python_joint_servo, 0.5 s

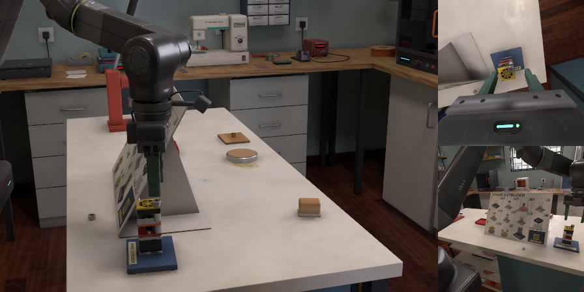R joints 37 52 54 0 74 150, 534 -438 156, 0 0 -100, -12 -99 0, 60. Torso joints 444. Base. Camera 504 -1413 519, 14 95 -29, 99 -15 -2
arm.servo_j([0.644, 0.909, 0.939, 0.001, 1.296, 2.621])
arm.gripper.move(0.060)
torso.move(0.444)
base.move(0.000, 0.000, 0.000)

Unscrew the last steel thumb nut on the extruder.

arm.servo_j([0.643, 0.933, 0.974, -0.001, 1.229, 2.623])
arm.gripper.move(0.025)
